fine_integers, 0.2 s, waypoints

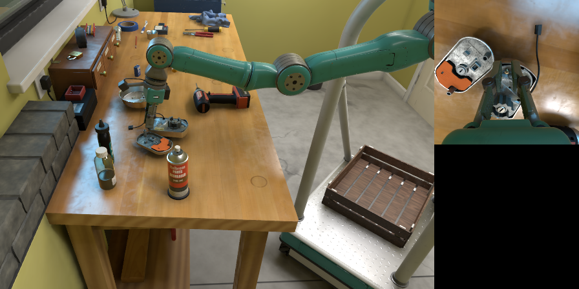R 923 -605 959, 18 -11 -98, -50 -87 0, 15. Camera 1477 132 1572, -62 -50 -61, -66 75 5
92332,-60509,95856,29662,-7929,3114,1498

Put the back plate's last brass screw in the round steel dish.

92370,-60481,95922,29540,-8031,3218,0
